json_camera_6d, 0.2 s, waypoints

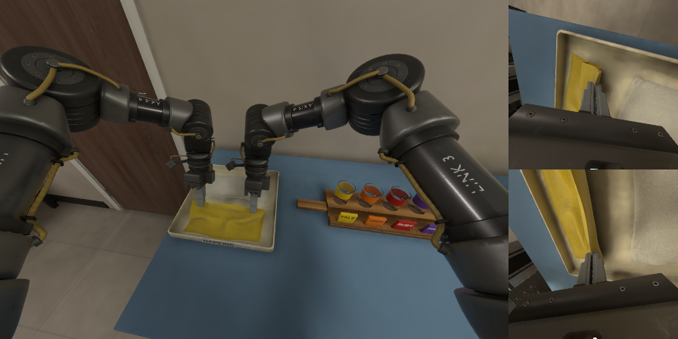R -2 127 552, -6 94 34, 14 -33 93, 2. L -178 109 571, -6 94 33, 14 -32 94, 2. Base. Head 0 43. Camera 1346, 0 -73 -68
{"right": {"position": [-0.002, 0.127, 0.552], "rotation": [-0.989, -0.100, 0.108, 0.136, -0.330, 0.934], "gripper": 0.002}, "left": {"position": [-0.178, 0.109, 0.571], "rotation": [-0.989, -0.100, 0.111, 0.137, -0.325, 0.936], "gripper": 0.002}, "base": [0.000, 0.000, 0.000], "head": [0.001, 0.750]}

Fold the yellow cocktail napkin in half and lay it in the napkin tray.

{"right": {"position": [0.000, 0.126, 0.570], "rotation": [-0.989, -0.096, 0.112, 0.136, -0.297, 0.945], "gripper": 0.000}, "left": {"position": [-0.176, 0.108, 0.589], "rotation": [-0.989, -0.103, 0.107, 0.134, -0.299, 0.945], "gripper": 0.000}, "base": [0.000, 0.000, 0.000], "head": [-0.002, 0.750]}
